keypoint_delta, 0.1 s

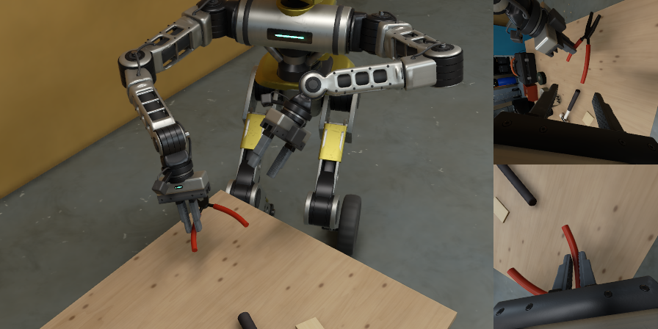R -141 1062 1158, 20 93 -31, -97 24 10, 12. L 19 938 1213, -53 70 -48, 60 71 36, 60. Camera 1174, -1 61 79, 100 2 0

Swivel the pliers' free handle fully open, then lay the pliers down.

R512539506462504488484494485 L502499501500501501500501500
